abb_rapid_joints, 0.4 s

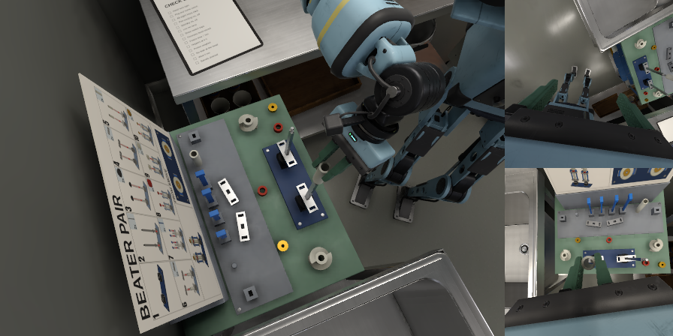R joints 95 83 -83 131 62 -90 87, 391 -429 1067, 37 -30 -88, -63 -78 0, 22. L joints 118 0 -71 85 -74 110 -90, 360 -61 1255, 0 0 -100, 0 -100 0, 110. Torso joints 504. Base. Camera 623 -480 1629, -31 -13 -94, -34 94 -1
T_ROB_R: MoveAbsJ [95.0,82.5,-82.8,131.2,62.1,-90.1,87.1], vmax, fine, tool0;
T_ROB_R: g_MoveTo 21.6;
T_ROB_L: MoveAbsJ [117.7,0.1,-71.0,84.7,-74.0,109.9,-89.9], vmax, fine, tool0;
T_ROB_L: g_MoveTo 110.0;
Set_torso [503.8];
Set_base [0.0,0.0,0.0];

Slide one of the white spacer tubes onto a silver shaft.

T_ROB_R: MoveAbsJ [94.0,82.4,-83.3,131.0,61.4,-89.5,87.3], vmax, fine, tool0;
T_ROB_R: g_MoveTo 0.2;
Set_base [0.1,0.1,0.0];
